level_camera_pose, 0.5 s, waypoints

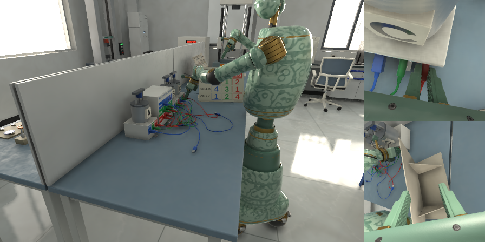R 337 186 1755, -51 75 -42, 1 49 87, 50. L 33 447 1462, -39 91 13, 30 0 95, 12. Base. Camera 499, 0 40 92, 100 -1 0
R584546689449575458501549587050 L508612615461591513530500595012 B500500500

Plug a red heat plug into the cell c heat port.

L509612615460591513530500595030
